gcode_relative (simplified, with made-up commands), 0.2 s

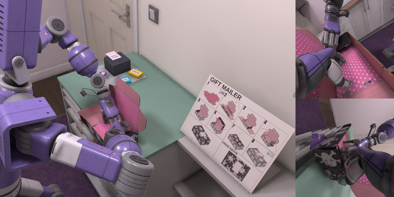R 441 -81 854, 73 4 -69, -3 100 3, 50, tips 15 14 124, 21 79 126, 4 79 125, -12 80 122. L 421 52 817, -4 0 -100, -5 100 0, 64, tips 15 -10 124, 21 -91 126, 4 -87 124, -13 -92 121. Base. Camera -14 -875 1817, 45 63 -64, 82 -57 1

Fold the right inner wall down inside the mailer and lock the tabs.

T1 G91 G1 X0.1 Y0.4 Z-0.7 A-0.5 B-0.6 C-0.3 S49.0
T1 M100 (index) -0.4 -0.1 -1.0
T2 G91 G1 X0.0 Y0.0 Z0.0 A0.0 B0.0 C0.0 S73.1
